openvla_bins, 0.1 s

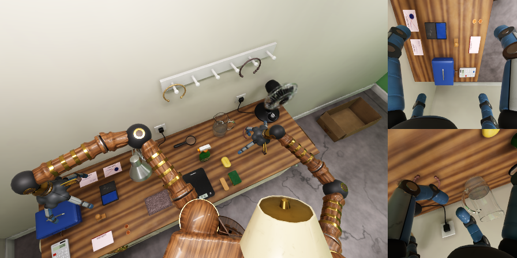R 395 57 1369, -22 14 97, -71 -71 -5, 27, tips 0 -24 163, 145 0 159, 0 23 163, -146 0 158. L -584 324 948, 1 48 88, 93 31 -18, 195, tips 0 110 179, 110 0 179, 0 -110 179, -110 0 179. Camera 2357, -1 -48 -88

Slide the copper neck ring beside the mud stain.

140 133 140 124 130 108 36 128 128 128 128 128 128 128 128 128 128 128 128 128 128 128 128 128 128 255 128 128 128 128 128 128 128 128 128 128 128 128
